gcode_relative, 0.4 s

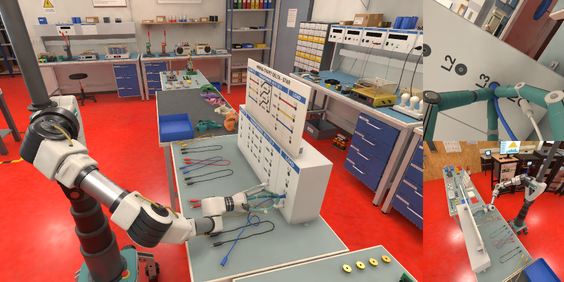R 812 -239 909, 100 -5 -4, -4 0 -100, 4, tips 0 -6 198, 8 4 198, -9 4 198. Base. Camera 327 -927 1619, 24 85 -48, 96 -28 -1

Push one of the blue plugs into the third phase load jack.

G91 G1 X-40.2 Y1.2 Z13.9 A0.5 B3.6 C0.0 S35.3
M100 (thumb) 0.0 -11.0 1.0
M100 (index) 9.8 6.4 1.3
M100 (middle) -10.8 6.1 1.5
M100 (base) 0.4 -0.2 0.0
